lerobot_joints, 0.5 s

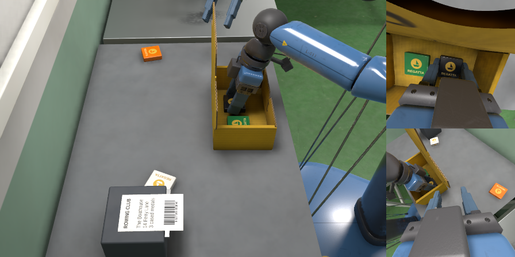R joints 22 -7 115 49 -97 -72, 444 -183 960, 36 66 -66, 88 -48 0, 50. L joints -43 0 94 -12 -82 43, 405 -30 821, 29 0 -96, -2 -100 0, 53. Torso joints 746. Base. Camera 505 714 1504, 0 -69 -73, -100 1 -1
{"right_j1.pos": 22.0, "right_j2.pos": -7.1, "right_j3.pos": 114.7, "right_j4.pos": 48.8, "right_j5.pos": -96.7, "right_j6.pos": -72.5, "right_grip.pos": 53, "left_j1.pos": -43.3, "left_j2.pos": 0.2, "left_j3.pos": 94.0, "left_j4.pos": -11.5, "left_j5.pos": -81.9, "left_j6.pos": 42.6, "left_grip.pos": 57, "t1.pos": 746.3, "forward.pos": 0.0, "left.pos": 0.0, "turn_left.pos": 0.0}

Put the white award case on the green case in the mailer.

{"right_j1.pos": 22.0, "right_j2.pos": -7.1, "right_j3.pos": 114.7, "right_j4.pos": 48.8, "right_j5.pos": -96.7, "right_j6.pos": -72.5, "right_grip.pos": 53, "left_j1.pos": -43.3, "left_j2.pos": 0.2, "left_j3.pos": 97.4, "left_j4.pos": -11.4, "left_j5.pos": -85.1, "left_j6.pos": 42.0, "left_grip.pos": 73, "t1.pos": 746.3, "forward.pos": 0.0, "left.pos": -0.1, "turn_left.pos": 0.0}
